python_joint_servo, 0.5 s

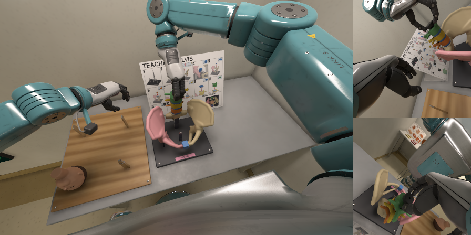R joints 104 14 -96 64 128 -111 -124, 465 -102 262, -1 2 -100, -100 2 1, 35, tips 15 22 124, 24 72 125, 6 72 125. L joints 66 49 -65 125 42 -56 29, 500 100 220, 31 -11 -95, -66 69 -29, 32, tips 15 -23 125, 23 -70 126, 7 -70 125. Torso joints 294. Base. Head -15 55. Camera 143 -19 576, 55 -15 -82, -26 -97 0
right.servo_j([1.813, 0.243, -1.675, 1.108, 2.236, -1.932, -2.171])
right.gripper.move(0.035)
right.move_thumb(0.015, 0.022, 0.124)
right.move_index(0.024, 0.072, 0.125)
right.move_middle(0.006, 0.072, 0.125)
left.servo_j([1.160, 0.857, -1.132, 2.183, 0.739, -0.977, 0.503])
left.gripper.move(0.032)
left.move_thumb(0.015, -0.023, 0.125)
left.move_index(0.023, -0.070, 0.126)
left.move_middle(0.007, -0.070, 0.125)
torso.move(0.294)
base.move(0.000, 0.000, 0.000)
head.move(-0.260, 0.962)

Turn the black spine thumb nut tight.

right.servo_j([1.886, 0.141, -1.800, 1.101, 2.176, -2.021, -2.537])
right.move_middle(0.007, 0.072, 0.125)
left.servo_j([1.160, 0.859, -1.132, 2.184, 0.739, -0.975, 0.502])
left.gripper.move(0.031)
left.move_index(0.024, -0.070, 0.126)
left.move_middle(0.007, -0.071, 0.125)
